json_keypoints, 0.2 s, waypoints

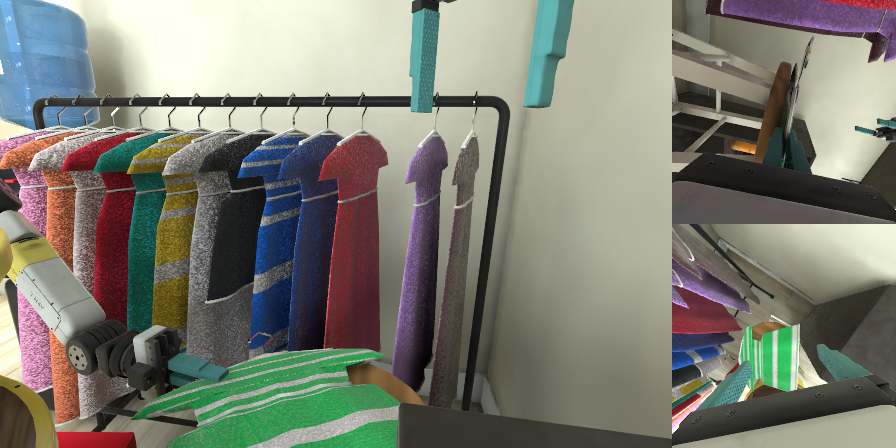R 668 -200 1031, 0 0 -100, 0 -100 0, 110. L 478 56 630, 56 -83 3, 1 4 100, 9. Camera 365 -407 999, 56 79 -26, 82 -58 1
{"right": {"points": [668.1, -199.5, 1151.0, 667.9, -134.6, 1030.9, 668.0, -264.6, 1031.0]}, "left": {"points": [411.3, 155.4, 626.6, 478.2, 56.3, 644.5, 478.0, 55.1, 615.8]}}

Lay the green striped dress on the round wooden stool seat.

{"right": {"points": [668.0, -199.5, 1151.0, 667.9, -134.5, 1030.9, 668.0, -264.5, 1031.0]}, "left": {"points": [411.5, 154.7, 626.5, 478.8, 56.7, 661.3, 477.9, 53.6, 599.6]}}
